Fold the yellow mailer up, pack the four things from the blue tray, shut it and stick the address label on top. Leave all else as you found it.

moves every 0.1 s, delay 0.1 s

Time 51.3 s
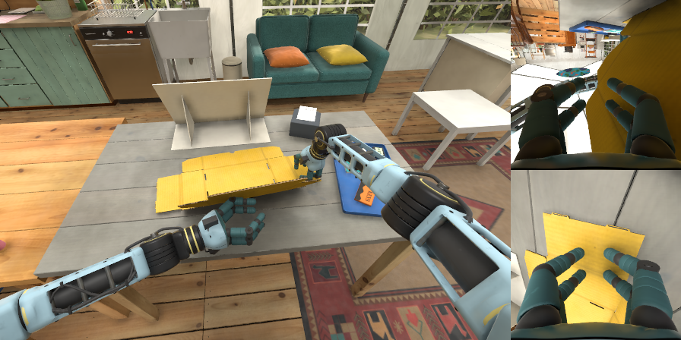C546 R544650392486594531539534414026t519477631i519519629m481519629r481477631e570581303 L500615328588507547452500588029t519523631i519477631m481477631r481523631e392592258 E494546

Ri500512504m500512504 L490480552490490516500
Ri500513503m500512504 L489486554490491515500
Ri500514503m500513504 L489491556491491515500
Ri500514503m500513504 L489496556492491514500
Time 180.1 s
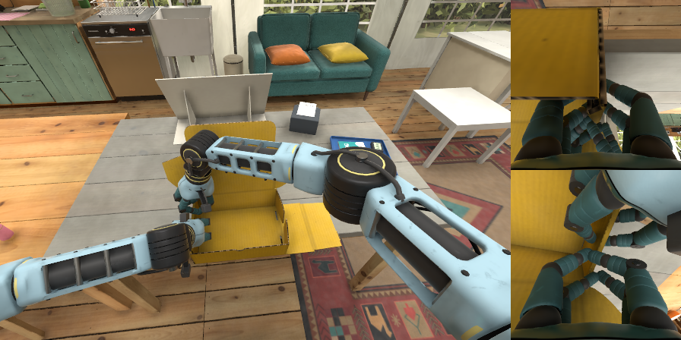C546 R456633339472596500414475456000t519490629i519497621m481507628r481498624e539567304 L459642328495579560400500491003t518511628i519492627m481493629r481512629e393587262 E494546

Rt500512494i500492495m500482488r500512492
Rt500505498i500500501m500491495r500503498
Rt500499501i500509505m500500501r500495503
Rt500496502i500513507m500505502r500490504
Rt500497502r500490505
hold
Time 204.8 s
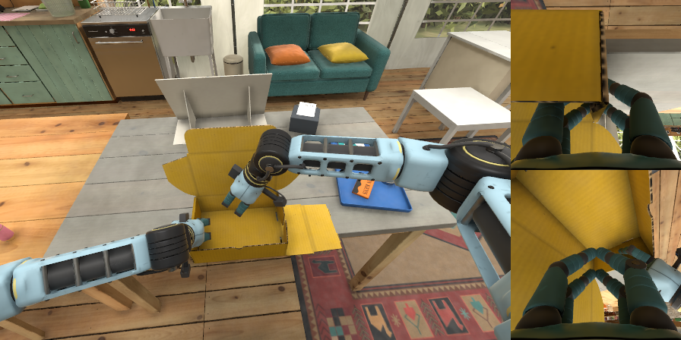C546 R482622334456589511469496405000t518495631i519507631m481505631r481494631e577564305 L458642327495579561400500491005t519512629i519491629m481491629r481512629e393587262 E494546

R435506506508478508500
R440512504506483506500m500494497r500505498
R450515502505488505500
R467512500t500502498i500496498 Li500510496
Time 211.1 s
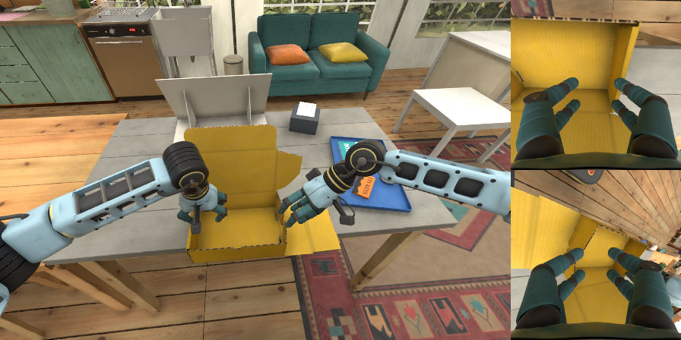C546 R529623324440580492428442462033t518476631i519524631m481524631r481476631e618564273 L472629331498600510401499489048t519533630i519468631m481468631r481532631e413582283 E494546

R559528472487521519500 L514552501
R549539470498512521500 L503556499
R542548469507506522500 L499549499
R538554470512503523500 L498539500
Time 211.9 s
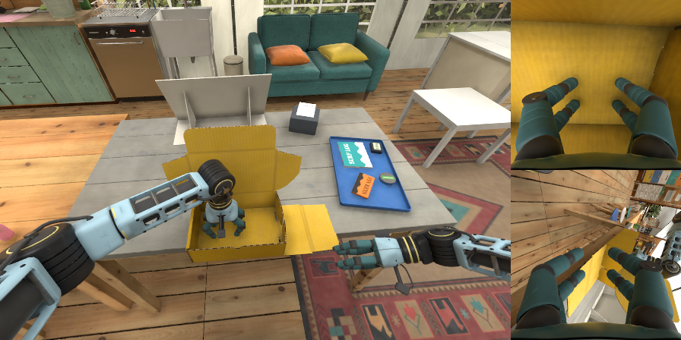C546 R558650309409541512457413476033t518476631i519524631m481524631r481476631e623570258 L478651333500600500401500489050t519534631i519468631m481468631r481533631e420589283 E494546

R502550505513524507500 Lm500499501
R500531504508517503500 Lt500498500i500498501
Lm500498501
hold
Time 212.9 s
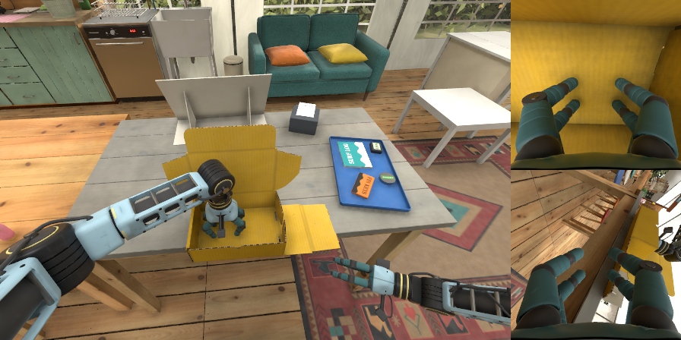C546 R559665310413529539459413474033t518476631i519524631m481524631r481476631e620580259 L478651334500600500401500489050t518534631i519468631m481468631r481533631e420589284 E494546

hold
Lm500497501
hold
hold
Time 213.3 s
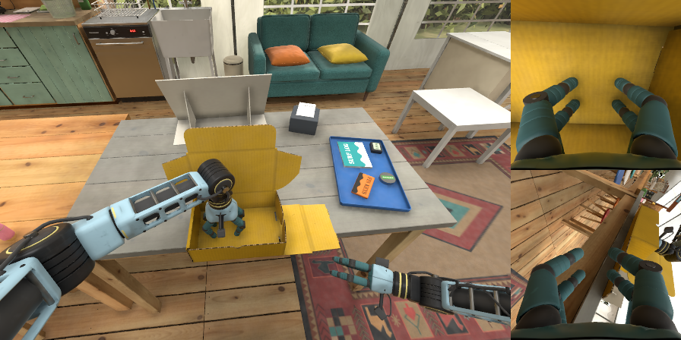C546 R559665311413529539459413474033t518476631i519524631m481524631r481476631e620580259 L478651334500600500401500489049t518533631i519468631m481467631r481533631e421589284 E494546

R497499515500501500500 Lt500497500i500496501
R494497527500502500500e495503512
R494485527499500501500 Lm500497501
R495473517497496500500
R496463508496492499500
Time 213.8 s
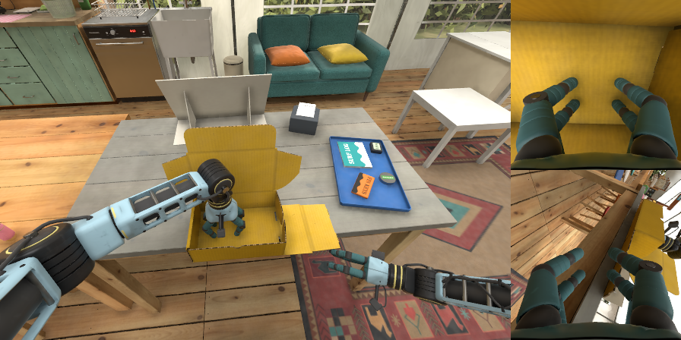C546 R557663317413529540459412475033t518476631i519524631m481524631r481476631e620579262 L478651333500600500401500489049t518533631i519467631m481467631r481533631e420589283 E494546

R495459504496489496500
R494460505497484490500
R493462506499479483500 Lm500497500
R492465508500476478500 Lr500501500
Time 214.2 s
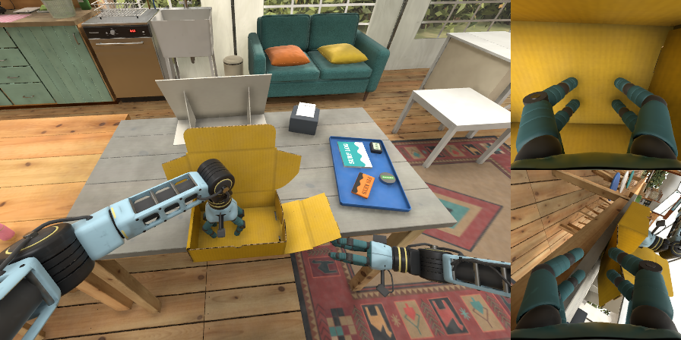C546 R556650319411536526457414472033t518476631i519524631m481524631r481476631e623569260 L478651334500600500401500488049t519533631i519467631m481467631r481533631e420589284 E494546

R491466509500475476500t500496500i500504500m500505501r500496500
R486463511500479473500m500506501
R481460513500484470500t500495500i500505500m500508500r500495500 Li500496500
R472458516500492469500i500504500m500508500r500496500
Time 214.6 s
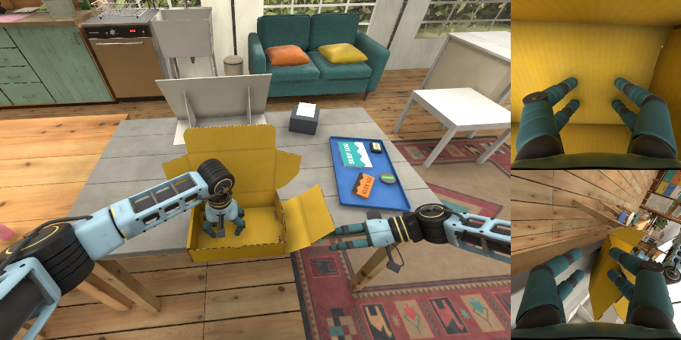C546 R552639320420559503445428459039t518472631i519527631m481527631r481473631e624563261 L478651333500600500401500489049t519533631i519467631m481467631r481533631e420589283 E494546

R466459519499499469500t500498500 Lt500498500m500497501
R459462523498508471500m500505500 Li500496501
R455468524496515474500m500503500
R450476524494519479500 Lr500502500
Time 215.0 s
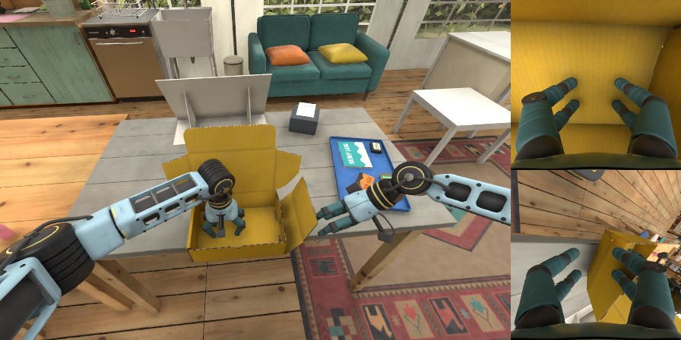C546 R542626326444583501424449460044t518470631i519530631m481532631r481470631e620561272 L478651334500600500401500489050t519533631i519467631m481467631r481533631e420589283 E494546

R447484523493520485500e464494555
R445496518493518489500m500501500 Le500501500
R446508514493515491500
R452522509494511490500m500499500
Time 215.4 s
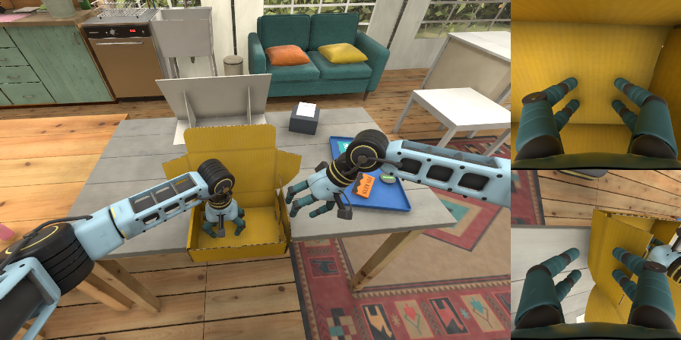C546 R525622333461592504409462482045t518470631i519531631m481533631r481469631e607560289 L478651333500600500401500489050t519533631i519467631m481467631r481533631e420589284 E494546

R461535506494507487500 Lr500502501
R477545503495503483500
R492549502496501481500m500499500
R501537501498500485500i500503500
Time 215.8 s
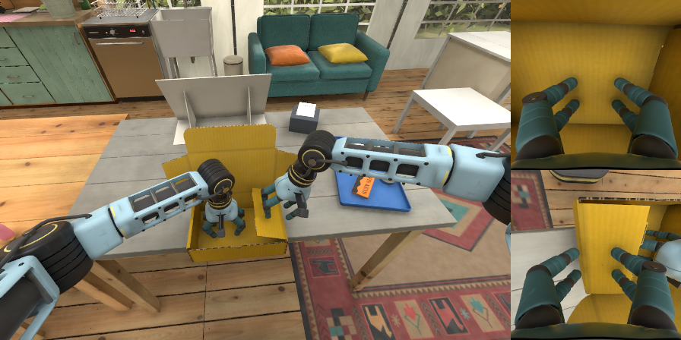C546 R514633335476597500403476491043t518470631i519529631m481532631r481469631e591563300 L478651333500600500401500489050t519533631i519467631m481467631r481533631e420588284 E494546

Rm500499500 Lm500497501
R502509500m500499500 Lt500499500
Ri500501501
hold
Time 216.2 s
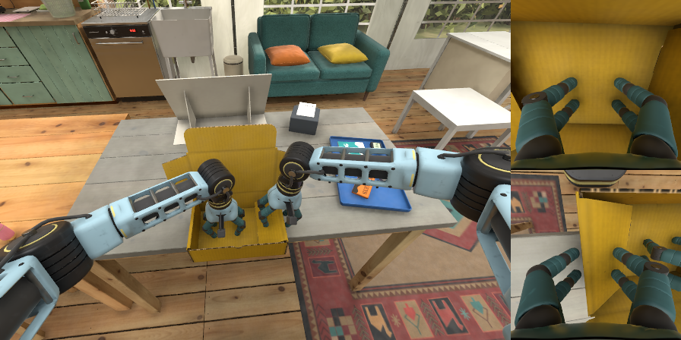C546 R515640335486599499401486491045t518470631i519531631m481531631r481469631e588564302 L478651333500600501401500489050t519532631i519467631m481467631r481533631e420588284 E494546

R501502500
Rm500499500 Li500497501
R501502500502499499500t500505500m500500501r500505500
R502502498508499498500 Lt499500500r500503500
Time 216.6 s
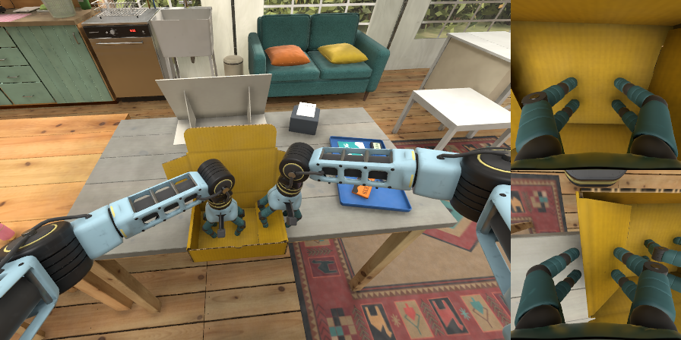C546 R515640335486599499401486491045t518471631i519532631m481531631r481470631e588564302 L478651333500600501401500489050t519533631i519467631m481467631r481533631e420588284 E494546

R503502496515499497500r500505500 Lt499500501r500503501
R503501495520499497500t500502499i500492499m500493499r500505499
R503502494522499497500t500503499i500489498m500490498r500506498 Lm500497500
R502502494522499498500t500505499i500487498m500489498r500507498e509506494
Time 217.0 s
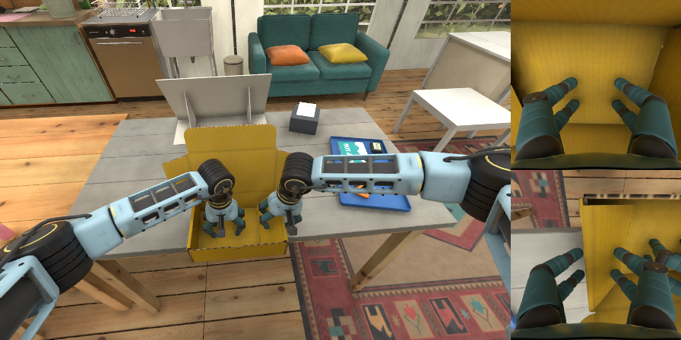C546 R516640334489598519401491488039t518476630i519531631m481526631r481477630e591563301 L478651333500600500401500489050t519533631i519467631m481467631r481533631e421588284 E494546

R503503493521499498500r500506499e512526488
R504505493519499498500t500498501i500496500m500502501r500497502e514541482
R505506494518499498500t500496501i500497500r500495502e513547478
R506508494517499497500e510545477
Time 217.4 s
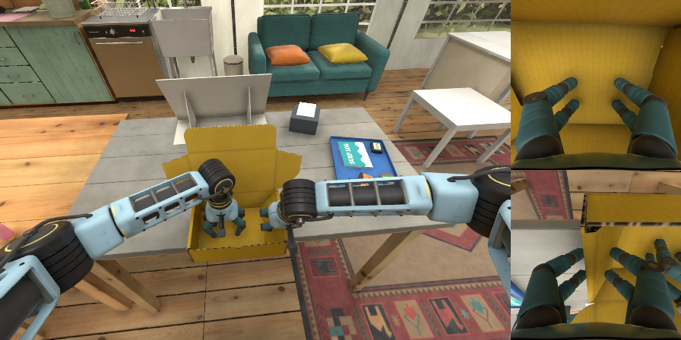C546 R516641333490591540401496486034t518476631i519527631m481523631r481477631e594573296 L478651333500600500401500489049t518533631i519467631m481466631r481533631e421588284 E494546

R506508495516500497500i500497500r500498500e507538479 Lr500504500
R505506497511500498500e505525485 Lt500501500
Ri500496500
R502502500
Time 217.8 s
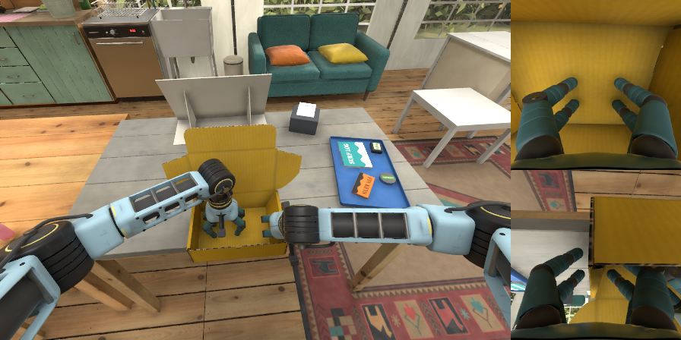C546 R518643332492585552401500485036t518475631i519527631m481525631r481475631e596583291 L478651333500600500401500489050t518533631i519467631m481467631r481533631e421588284 E494546

Rt500505500i500499500m500495500r500505500 Lm500498501
hold
Rt500505500i500500499m500495500r500505500 Lr500503501
Rt500505500i500499500m500495500r500505500
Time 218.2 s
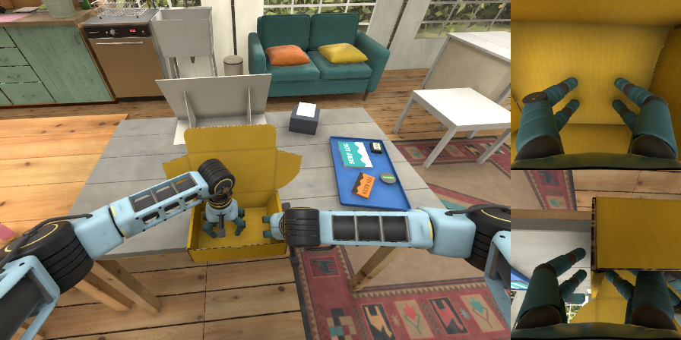C546 R518643332492585552401500485032t518480631i519528631m481521631r481479631e596583291 L478651333500600500401500489050t519533631i519467631m481467631r481534631e421588284 E494546

Rt500505500i500499500m500495500r500505500 Lr500502501
Rt500505500i500499500m500500499r500505500 Li500496501
Rt500505500i500499500m500501500r500505500
Rt500505500r500505500
